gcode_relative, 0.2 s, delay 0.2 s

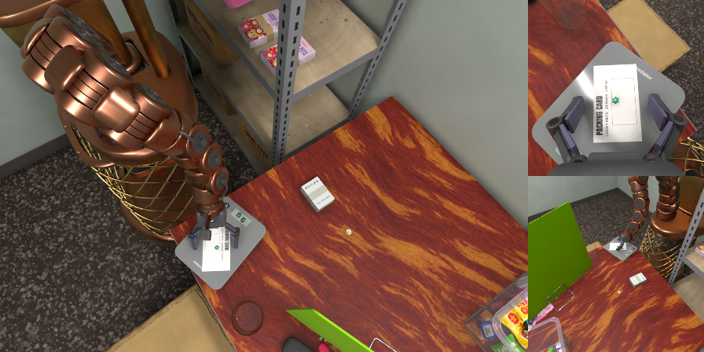R 521 40 31, 51 -32 -80, -52 -85 0, 96. Camera 724 61 914, -32 21 -92, 55 83 0

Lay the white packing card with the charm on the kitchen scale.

G91 G1 X-0.4 Y0.5 Z9.3
